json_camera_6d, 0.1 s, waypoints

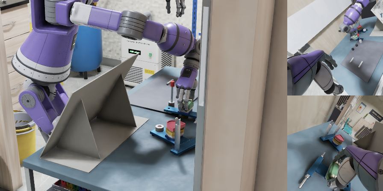R 169 33 1773, 0 92 40, -47 35 -81, 52, tips 15 14 124, 24 81 125, 6 81 125, -10 40 63. L 140 -386 2151, -1 92 39, -60 -32 73, 57, tips 15 -11 124, 24 -83 125, 7 -83 126, -10 -41 66. Base. Camera 798, 0 -92 -40
{"right": {"position": [0.169, 0.033, 1.773], "rotation": [0.883, 0.183, -0.432, -0.469, 0.354, -0.809], "gripper": 0.052, "thumb": [0.015, 0.014, 0.124], "index": [0.024, 0.081, 0.125], "middle": [0.006, 0.081, 0.125], "ring": [-0.010, 0.040, 0.063]}, "left": {"position": [0.140, -0.386, 2.151], "rotation": [-0.801, 0.223, -0.555, -0.598, -0.321, 0.734], "gripper": 0.057, "thumb": [0.015, -0.011, 0.124], "index": [0.024, -0.083, 0.125], "middle": [0.007, -0.083, 0.126], "ring": [-0.010, -0.041, 0.066]}, "base": [0.000, 0.000, 0.000]}

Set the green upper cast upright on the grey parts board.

{"right": {"position": [0.167, 0.026, 1.767], "rotation": [0.890, 0.176, -0.421, -0.456, 0.362, -0.813], "gripper": 0.038, "thumb": [0.017, 0.043, 0.118], "index": [0.023, 0.064, 0.123], "middle": [0.006, 0.066, 0.122], "ring": [-0.010, 0.040, 0.061]}, "left": {"position": [0.141, -0.380, 2.145], "rotation": [-0.761, 0.158, -0.629, -0.641, -0.331, 0.693], "gripper": 0.057, "thumb": [0.015, -0.011, 0.124], "index": [0.024, -0.083, 0.125], "middle": [0.007, -0.083, 0.126], "ring": [-0.010, -0.041, 0.065]}, "base": [0.000, 0.000, 0.000]}
